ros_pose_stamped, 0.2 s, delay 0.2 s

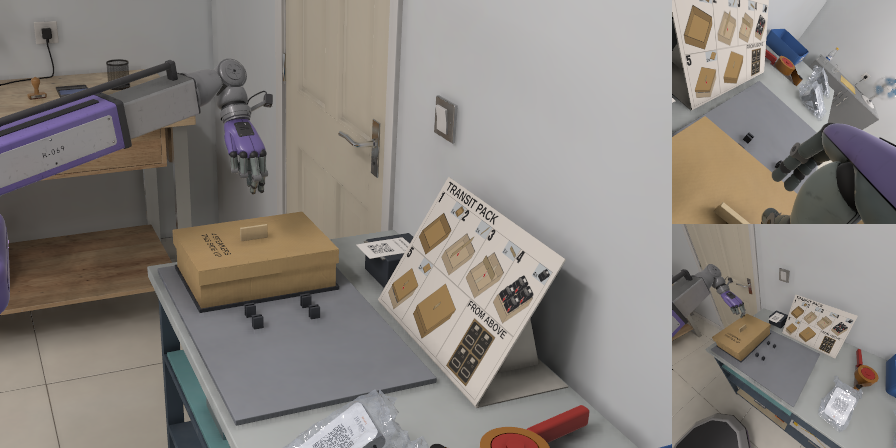R 650 144 235, 0 0 -100, 11 -99 0, 26, tips 15 27 122, 24 68 123, 6 69 123, -9 31 78, -18 32 70. Base. Camera 219 -1667 945, 30 87 -40, 95 -31 2
pose: {position: {x: 0.6500, y: 0.1440, z: 0.2349}, orientation: {x: 0.999, y: 0.053, z: 0.000, w: 0.002}}
gripper: {position: 0.0261}
thumb: {thumb_x: 0.0150, thumb_y: 0.0273, thumb_z: 0.1215}
index: {index_x: 0.0238, index_y: 0.0682, index_z: 0.1227}
middle: {middle_x: 0.0059, middle_y: 0.0686, middle_z: 0.1225}
ring: {ring_x: -0.0091, ring_y: 0.0315, ring_z: 0.0783}
little: {little_x: -0.0182, little_y: 0.0322, little_z: 0.0698}
base: {forward: 0.0000, left: 0.0000, turn_left: 0.000}

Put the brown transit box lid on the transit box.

finished: true
